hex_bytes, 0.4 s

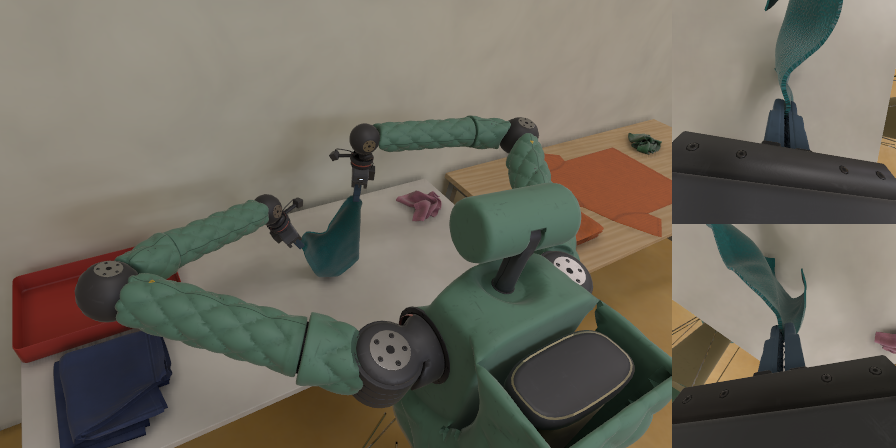R 137 835 1128, 0 100 0, 5 0 100, 4. L -34 975 1041, 46 85 26, 49 0 -87, 3. Base. Camera 1990, 6 65 76, 100 -9 0

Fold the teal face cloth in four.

77576E8E37FD7FF54AF777C58E1603806545802FED800800800
